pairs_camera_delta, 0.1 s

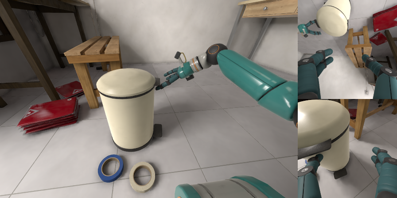R 72 -86 542, -73 32 60, 40 -52 76, 123, tips 0 -70 145, 12 69 147, -12 69 147. L -260 -277 200, 13 30 95, -99 1 13, 72, tips 0 45 146, 12 -44 147, -12 -44 147. Camera 560, 0 -83 -56

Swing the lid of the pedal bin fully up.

R: position x=-7 y=+0 z=+5 rotation rx=+0.0 ry=+0.1 rz=+0.0 grip=+1 thumb thumb_x=+0 thumb_y=-1 thumb_z=+1 index index_x=+0 index_y=+0 index_z=+0 middle middle_x=+0 middle_y=+0 middle_z=+0 | L: position x=+0 y=+0 z=+0 grip=+1 thumb thumb_x=+0 thumb_y=+0 thumb_z=+0 index index_x=+0 index_y=+0 index_z=+0 middle middle_x=+0 middle_y=+0 middle_z=+0
